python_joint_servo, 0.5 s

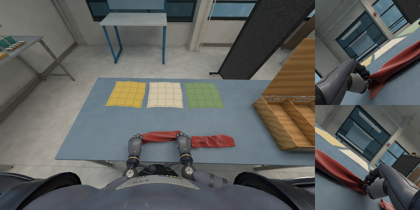R joints -11 37 -62 110 -72 -63 101, 349 -135 34, 58 -1 -81, 81 -1 58, 0, tips 16 42 122, 21 56 125, 4 55 124, -13 52 122, -27 54 109. L joints -28 23 -41 109 -85 -44 95, 338 107 34, 59 -1 -81, -81 1 -59, 0, tips 15 -43 122, 21 -56 125, 4 -53 124, -12 -50 122, -27 -52 109. Torso joints 835. Base. Head 0 54. Camera 123 0 716, 58 0 -81, 0 -100 0
right.servo_j([-0.191, 0.647, -1.074, 1.923, -1.263, -1.092, 1.767])
right.gripper.move(0.000)
right.move_thumb(0.016, 0.042, 0.122)
right.move_index(0.021, 0.056, 0.125)
right.move_middle(0.004, 0.055, 0.124)
right.move_ring(-0.013, 0.052, 0.122)
right.move_little(-0.027, 0.054, 0.109)
left.servo_j([-0.481, 0.395, -0.724, 1.908, -1.476, -0.775, 1.660])
left.gripper.move(0.000)
left.move_thumb(0.015, -0.043, 0.122)
left.move_index(0.021, -0.056, 0.125)
left.move_middle(0.004, -0.053, 0.124)
left.move_ring(-0.012, -0.050, 0.122)
left.move_little(-0.027, -0.052, 0.109)
torso.move(0.835)
base.move(0.000, 0.000, 0.000)
head.move(0.000, 0.948)

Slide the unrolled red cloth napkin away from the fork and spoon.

right.servo_j([-0.219, 0.668, -1.070, 1.991, -1.222, -1.107, 1.712])
right.gripper.move(0.001)
right.move_thumb(0.017, 0.050, 0.119)
right.move_index(0.021, 0.049, 0.122)
right.move_middle(0.004, 0.053, 0.123)
right.move_little(-0.028, 0.055, 0.109)
left.servo_j([-0.527, 0.407, -0.717, 1.983, -1.406, -0.780, 1.572])
left.move_thumb(0.017, -0.052, 0.118)
left.move_index(0.020, -0.048, 0.122)
left.move_middle(0.004, -0.052, 0.123)
base.move(0.000, 0.000, -0.001)
head.move(-0.002, 0.948)
